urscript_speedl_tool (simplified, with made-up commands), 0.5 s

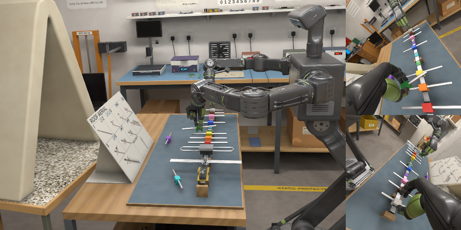R 188 579 1930, 2 100 -1, -16 -1 -99, 28, tips 15 25 124, 23 68 125, 6 68 125, -10 40 66, -21 39 60. L 89 556 1524, 0 100 -1, 19 -1 -98, 14, tips 15 -33 124, 23 -62 125, 6 -62 125, -10 -43 56, -22 -42 50. Base. Camera 683, -2 31 95, 100 5 0

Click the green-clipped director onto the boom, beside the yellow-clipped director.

right: speedl(in_tool([0.000, -0.002, 0.001, 0.00, 0.00, 0.00]), a=5)
right: rq_move(181)
right: set_thumb([0.000, 0.000, 0.000])
right: set_index([0.000, 0.000, 0.000])
right: set_middle([0.000, 0.000, 0.000])
right: set_ring([0.000, 0.000, 0.000])
right: set_little([0.000, 0.000, 0.000])
left: speedl(in_tool([0.124, -0.158, 0.048, 0.00, 0.00, 0.59]), a=5)
left: rq_move(254)
left: set_thumb([0.000, 0.000, 0.000])
left: set_index([0.000, 0.000, 0.000])
left: set_middle([0.000, 0.000, 0.000])
left: set_ring([0.000, 0.000, 0.000])
left: set_little([0.000, 0.000, 0.000])
set_base([0.000, 0.000, 0.000])
